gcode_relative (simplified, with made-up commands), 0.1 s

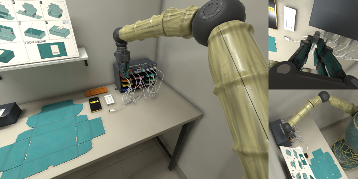R 830 88 178, -15 -7 -99, 44 -90 0, 15. Base. Camera 139 3 531, 83 3 -56, 3 -100 0

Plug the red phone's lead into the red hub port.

G91 G1 X1.5 Y2.5 Z0.4 A0.0 B0.0 C0.0 S0.0
